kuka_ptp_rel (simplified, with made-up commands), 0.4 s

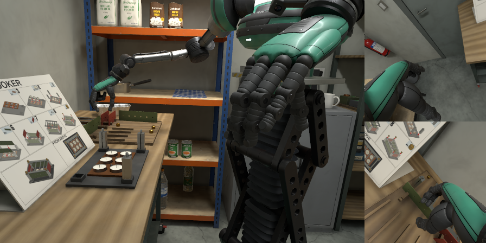R joints -16 59 7 94 49 -47 15, 425 -510 982, -1 -1 -100, 98 -21 -1, 34, tips 15 22 125, 23 71 125, 6 71 125, -10 41 66, -21 39 60. L joints -13 48 15 130 42 -79 20, 392 336 1113, 0 1 -100, -100 1 0, 96, tips 15 12 123, 21 -106 124, 4 -106 125, -13 -107 122, -28 -104 102. Torso joints 462. Base. Camera 639 547 1191, -48 -85 -24, -87 48 3

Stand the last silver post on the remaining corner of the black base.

R: PTP_REL {A1 28.45, A2 -11.36, A3 -14.84, A4 -16.34, A5 -18.53, A6 -8.85, A7 13.29}
R: GRIP(34.2)
L: PTP_REL {A1 -0.09, A2 -0.06, A3 -0.05, A4 0.01, A5 -0.11, A6 0.10, A7 0.00}
SET_torso({t1 0.9})
